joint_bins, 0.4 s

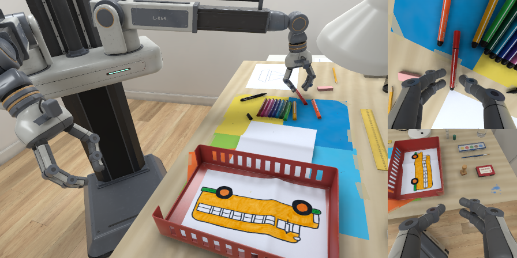R joints -8 93 95 20 -63 54, 670 -13 193, 45 36 -82, 63 -78 0, 25, tips 0 -22 145, 12 21 147, -12 21 146. L joints 62 82 215 0 -74 5, 365 751 34, 6 11 -99, -39 -91 -13, 23, tips 0 21 146, 12 -19 146, -12 -19 147. Torso joints 600. Camera 1088 67 496, -80 26 -55, 38 92 -12

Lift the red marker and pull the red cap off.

128 128 128 128 128 128 51 128 128 128 128 128 128 128 128 128 128 132 148 128 103 123 48 128 128 128 128 128 128 128 128 128 128
